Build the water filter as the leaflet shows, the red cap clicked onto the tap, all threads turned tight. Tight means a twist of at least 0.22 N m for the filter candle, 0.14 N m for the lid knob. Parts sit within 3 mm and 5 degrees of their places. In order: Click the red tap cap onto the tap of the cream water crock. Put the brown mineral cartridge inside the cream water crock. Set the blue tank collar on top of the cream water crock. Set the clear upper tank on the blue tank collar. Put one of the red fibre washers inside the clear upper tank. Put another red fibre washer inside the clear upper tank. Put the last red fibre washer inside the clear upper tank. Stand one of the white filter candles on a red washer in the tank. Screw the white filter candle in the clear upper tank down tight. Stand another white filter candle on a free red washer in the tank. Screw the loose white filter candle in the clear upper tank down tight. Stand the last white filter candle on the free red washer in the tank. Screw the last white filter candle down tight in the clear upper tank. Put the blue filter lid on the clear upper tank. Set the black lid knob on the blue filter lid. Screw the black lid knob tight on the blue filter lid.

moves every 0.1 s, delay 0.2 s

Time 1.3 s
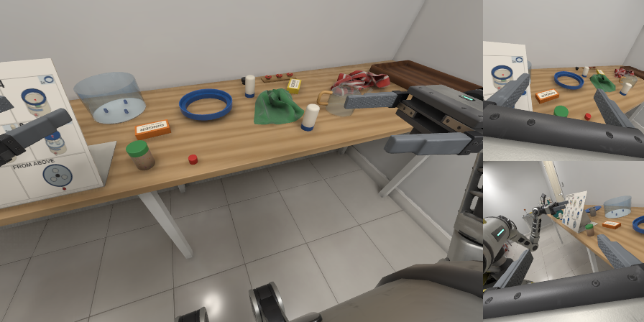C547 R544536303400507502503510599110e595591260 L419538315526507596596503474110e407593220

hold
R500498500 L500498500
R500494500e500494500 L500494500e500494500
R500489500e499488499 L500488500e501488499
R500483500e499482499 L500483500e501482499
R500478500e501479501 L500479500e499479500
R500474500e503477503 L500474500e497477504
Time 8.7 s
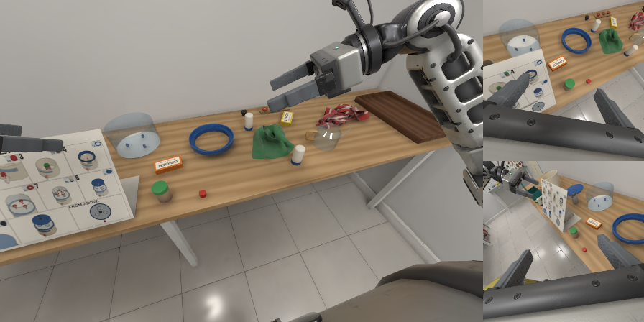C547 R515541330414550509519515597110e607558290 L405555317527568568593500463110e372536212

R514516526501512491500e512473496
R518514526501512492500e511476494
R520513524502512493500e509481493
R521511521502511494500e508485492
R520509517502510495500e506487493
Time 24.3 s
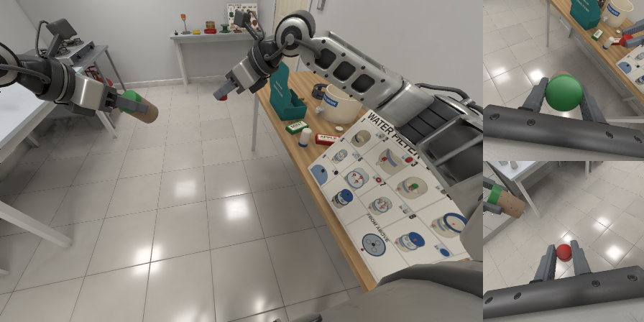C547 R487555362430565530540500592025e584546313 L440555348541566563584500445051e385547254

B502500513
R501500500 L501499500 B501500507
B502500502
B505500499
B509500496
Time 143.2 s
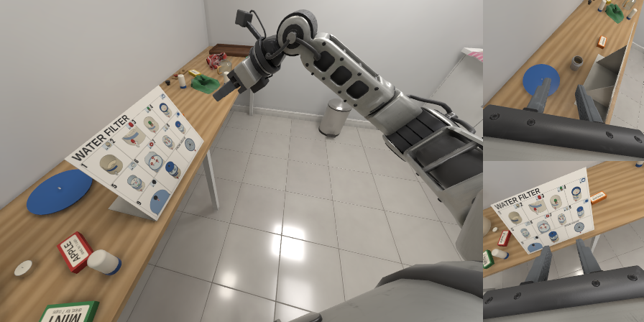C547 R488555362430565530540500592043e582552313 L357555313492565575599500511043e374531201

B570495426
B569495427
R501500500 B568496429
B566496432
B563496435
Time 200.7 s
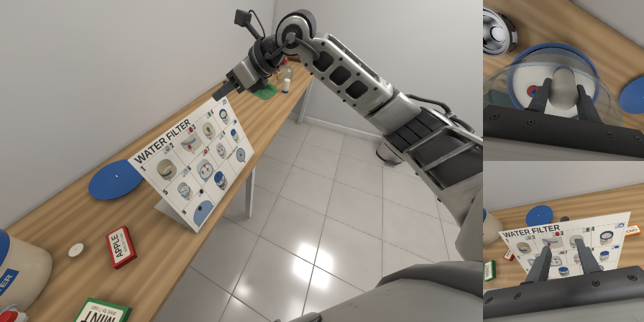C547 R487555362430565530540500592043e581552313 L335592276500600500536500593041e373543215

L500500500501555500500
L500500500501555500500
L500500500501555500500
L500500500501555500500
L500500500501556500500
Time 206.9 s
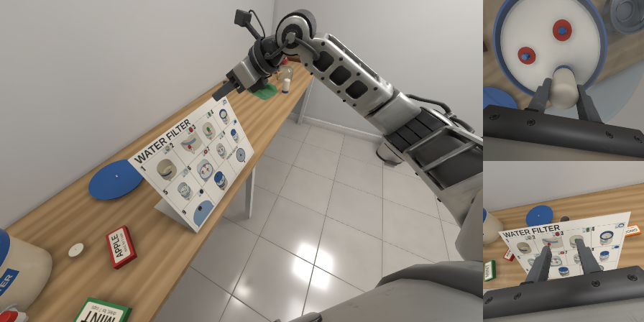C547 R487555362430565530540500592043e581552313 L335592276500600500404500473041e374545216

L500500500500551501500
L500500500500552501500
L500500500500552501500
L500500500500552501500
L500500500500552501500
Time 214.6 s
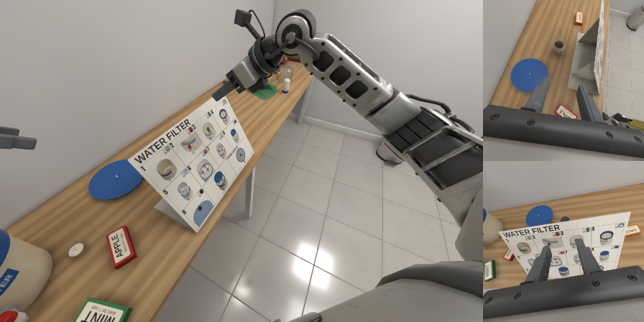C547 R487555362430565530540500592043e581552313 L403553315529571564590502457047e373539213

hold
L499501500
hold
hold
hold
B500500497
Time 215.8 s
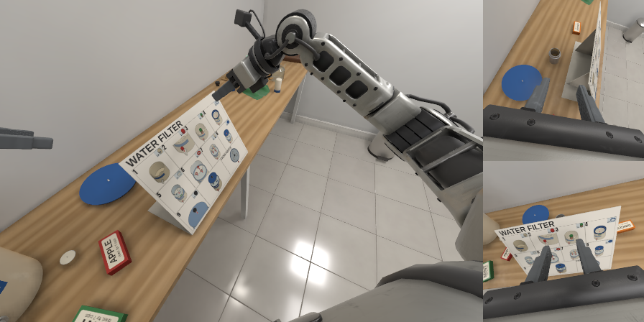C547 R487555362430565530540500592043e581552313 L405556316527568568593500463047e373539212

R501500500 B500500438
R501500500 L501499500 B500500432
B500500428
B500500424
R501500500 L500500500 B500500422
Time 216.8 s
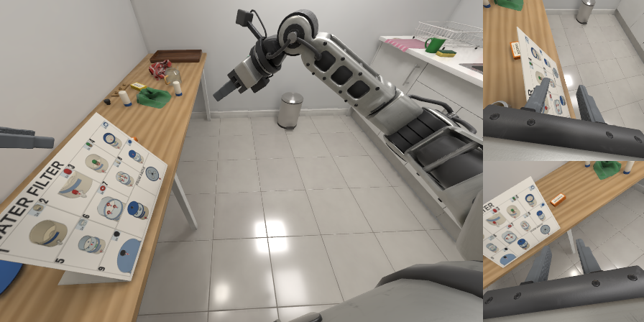C547 R488555362430565530540500592043e582552313 L406556317527568568593500463047e373540213

B500500436
B500500443
B500500451
B500500459
R499500500 L499500499 B500500468
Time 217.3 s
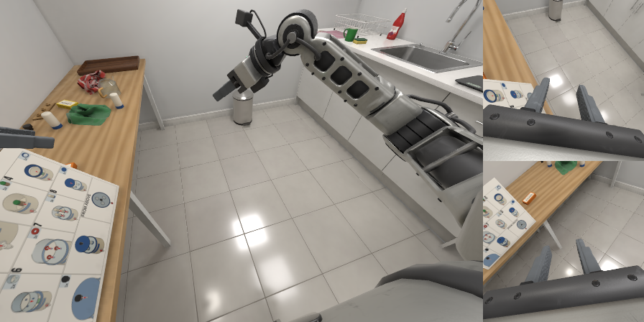C547 R488555362430565530540500592043e582552313 L406556317527568568593500463047e373540213

B500500478
B500500488
R498500500 L499500499 B501500496
B505500500
B512500501
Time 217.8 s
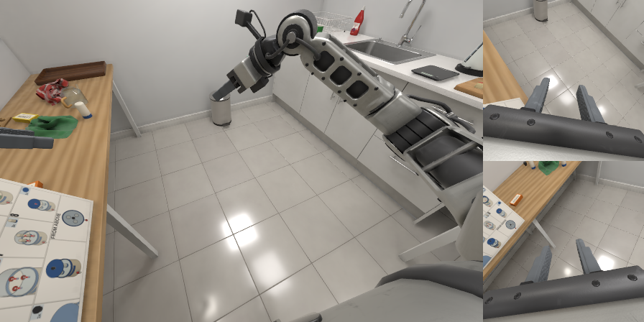C547 R487555362430565530540500592043e581552313 L405556317527568568593500463047e373540212

B519500500
B526500500
B532500500
B537500500
B543500500
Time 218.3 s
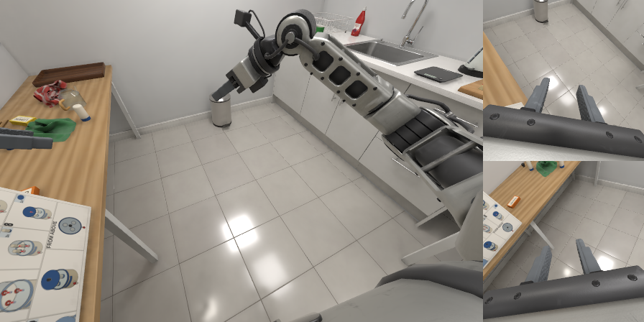C547 R487555362430565530540500592043e581552313 L405556316527568568593500463047e373539212

B548500500
B553500500
B557500500
B561500500
B564500501
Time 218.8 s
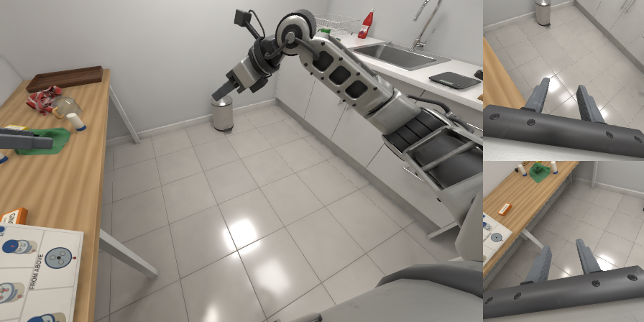C547 R487555362430565530540500592043e581552313 L405556316527568568593500463047e373539212

B567500501
B569500500
B571500500
B572500500
B572500500
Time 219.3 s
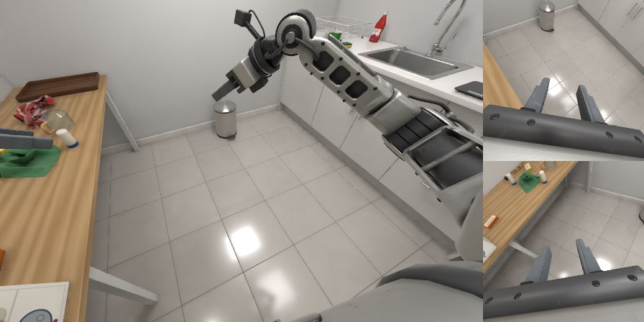C547 R487555362430565530540500592043e581552313 L405556316527568568593500463047e373539212

B571500500
B571500501
B569500501
B567500500
B564500500
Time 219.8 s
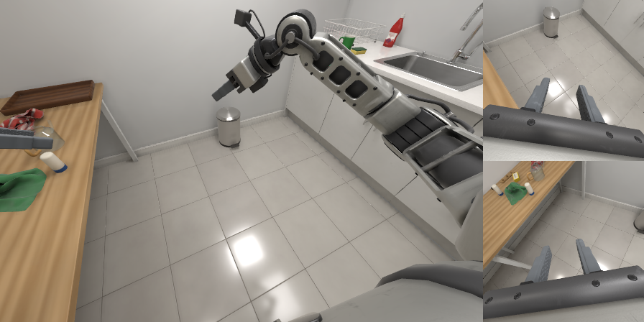C547 R487555362430565530540500592043e581552313 L405556316527568568593500463047e373540212

B561500500
B557500500
B553500500
B548500501
B543500501
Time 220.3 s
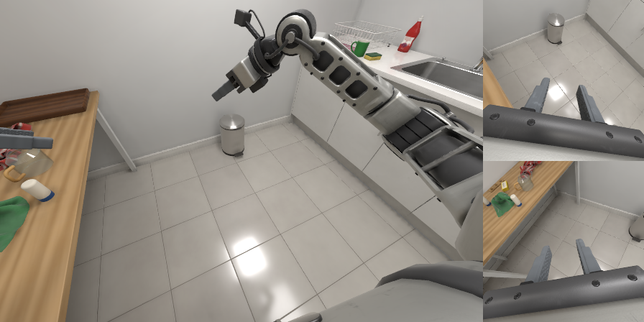C547 R487555362430565530540500592043e581552313 L405556316527568568593500463047e373539212

B538500500
B532500500
B525500500
B519500500
B513500500
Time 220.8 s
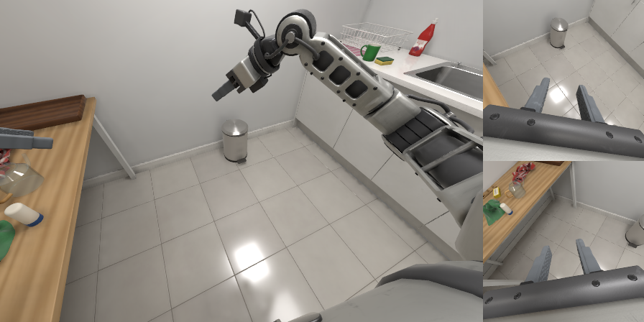C547 R487555362430565530540500592043e581552313 L405556316527568568593500463047e373539212

hold
B504500504
R501499498 B510500513
B519501526
R498502502 L498502502 B529501538
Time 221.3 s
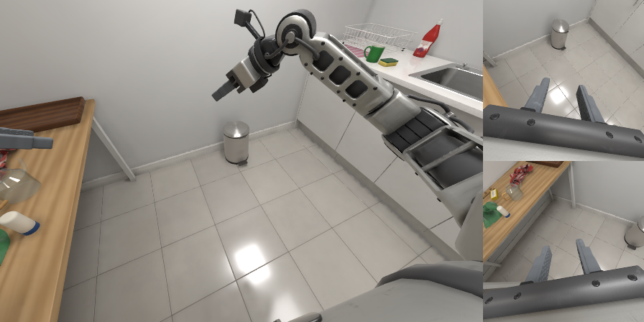C547 R487555362430565530540500592043e581552313 L405556316527568568593500463047e373540212

R497501501 B537502549
L499500500 B544502558
B549503565
B553503571
L499501500500499500500 B555504575
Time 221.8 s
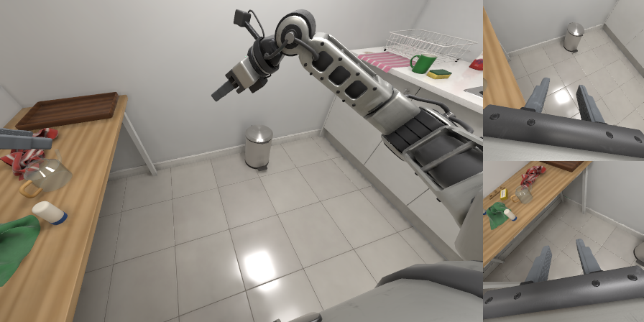C547 R487555362430565530540500592043e581552313 L405555316527568568593500463047e373539212

R499500500 B556504576
B556504575
B554504572
B550503568
B545503562
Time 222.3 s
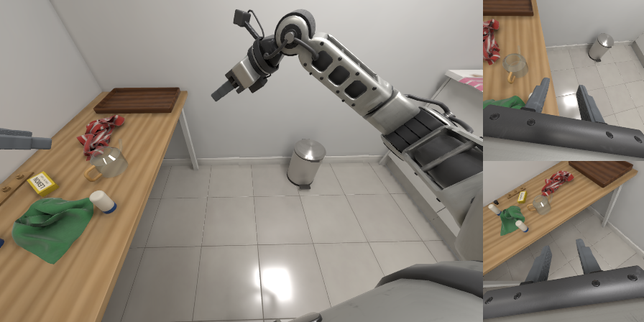C547 R487555362430565530540500592043e581552313 L405556316526568569593500464047e373539211

B539502553
B532501543
L501499500 B523501532
R502499499 B514501520
L501499499 B506500508
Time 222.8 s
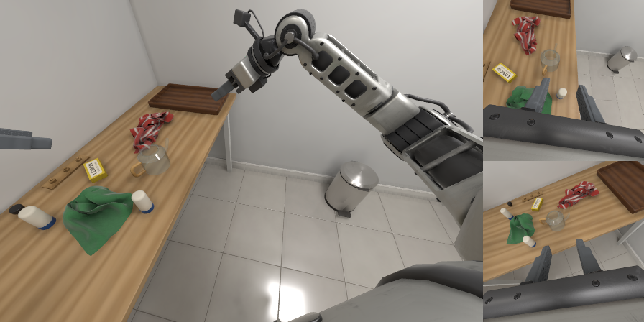C547 R487555362431565530540500592043e581552313 L405556316526568568593500464047e373539211

R502499499 L501499500500501500500
B500500500
B502500503
B504500505
B505500506
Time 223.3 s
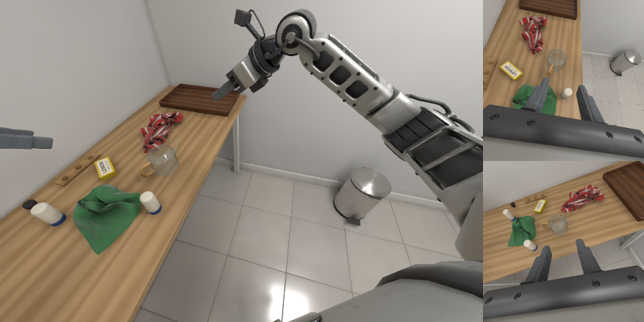C547 R487555362430565530540500592043e581552313 L405555316527568568593500463047e373540212

B505500506
B506500508
B507500509
L500501500 B507500510
B508500510
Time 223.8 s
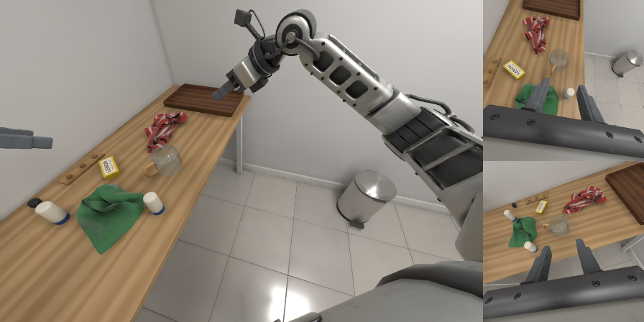C547 R487555362430565530540500592043e581552314 L405556316527568568593500463047e373540212

B509500511
B509500512
B509500513
B510500514
B510500514
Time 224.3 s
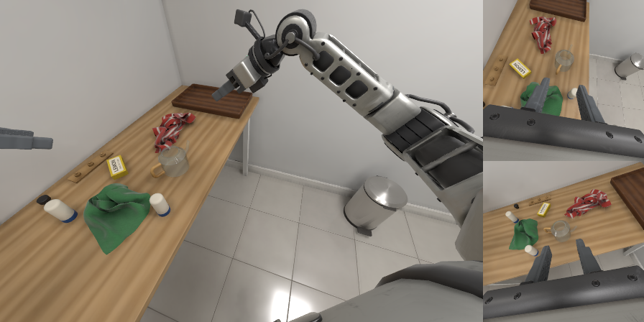C547 R487555362430565530540500592043e581552313 L405556316527568568593500463047e373539212

B510500514
B511500514
B511500514
B511500514
B510500514
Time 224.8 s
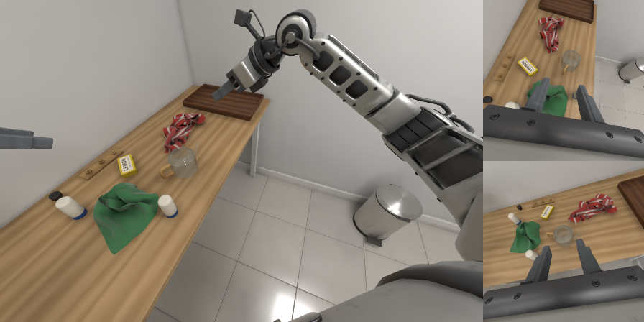C547 R487555362430565530540500592043e581552313 L405556316527568568593500463047e373540212

B510501514
B510501514
B510500513
B509500512
B509500512
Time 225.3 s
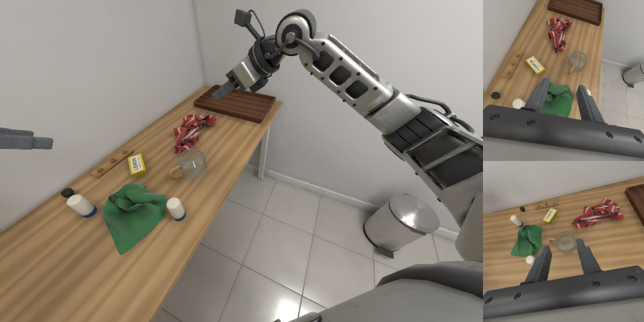C547 R487555362430565530540500592043e581552313 L405556316527568568593500463047e373540212

B508500512
B508500511
B507500509
B506500508
B505500507
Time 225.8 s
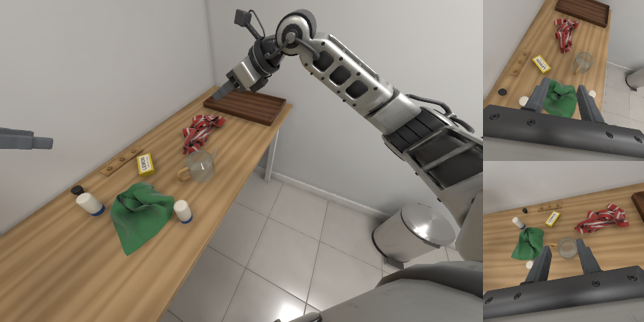C547 R487555362430565530540500592043e581552313 L405556316527568568593500463047e373539212

B505500506
B504500505
B503500504
B502500503
hold
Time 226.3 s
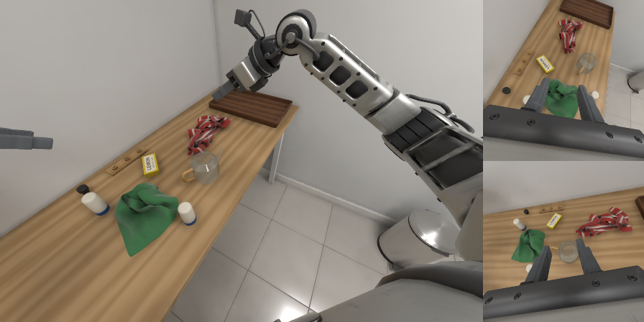C547 R487555362430565530540500592043e581552313 L405556316527568568593500463047e373539212

hold
hold
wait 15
L498496500497496501500
L495496501493492501504
L490511505490490501500
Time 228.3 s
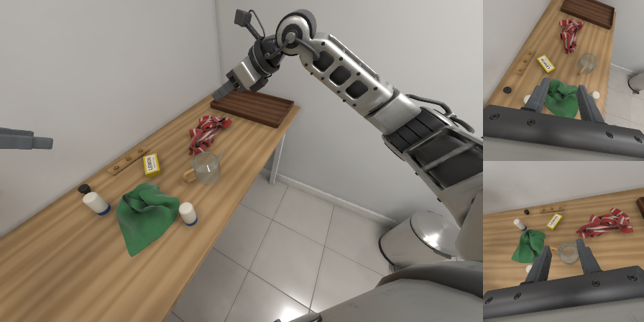C547 R487555362430565530540500592043e581552313 L405556316527568568593500463047e373539212

L485530508487488500503
L483539508486486499500
L483541507487486499503
L484540507487486500500
L484539508486486500503
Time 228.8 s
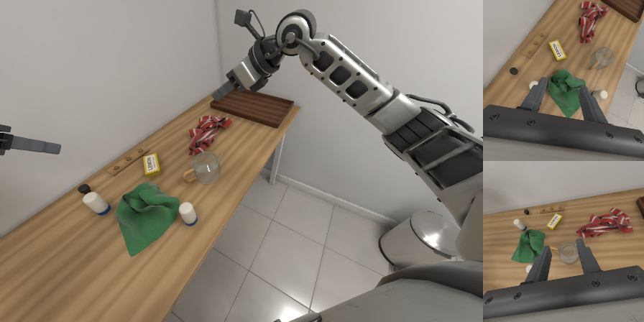C547 R487555362430565530540500592043e581552313 L399565319514581557598495483054e374544222

L483539508487486500500
L483539507487487499503
L484538507487487499500
L484538507487486500503
L484538507486486500500
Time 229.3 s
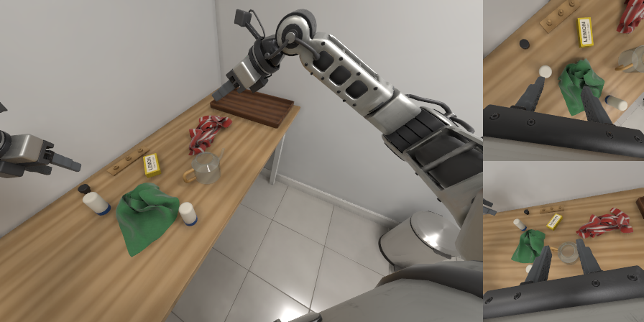C547 R487555362430565530540500592043e581552313 L390587323503593537599493510063e377551233

L485538507487486500500
L486538506487487499500
L488537504487487498500
L494532502490488498500
L498525500493491498503
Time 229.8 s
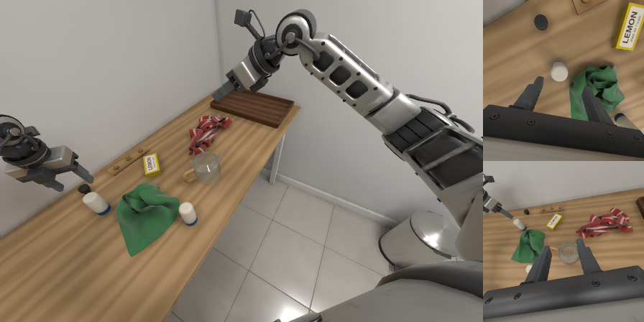C547 R487555362430565530540500592043e581552313 L382608327498599512593498537066e385556248

L500514498496495499500
L500504499
hold
hold
hold
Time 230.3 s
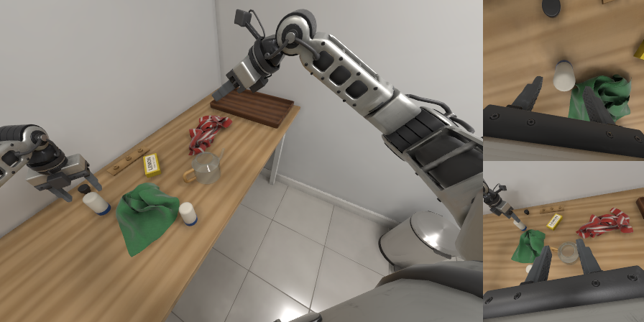C547 R487555362430565530540500592043e581552313 L380619327500600500587500550069e391559256

hold
L500510500
L501520501
L501522501
L500519501
L500517500
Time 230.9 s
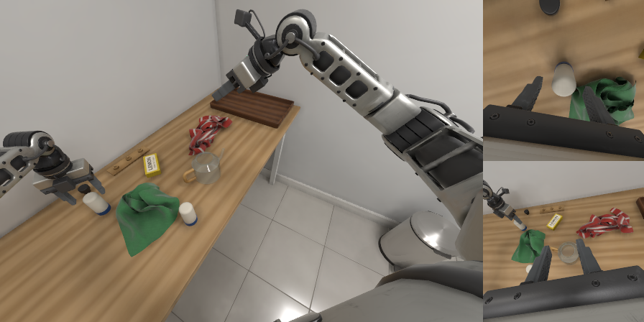C547 R487555362430565530540500592043e581552313 L380625327500600500587500550069e392560257

L500514499
L500508500
hold
hold
hold
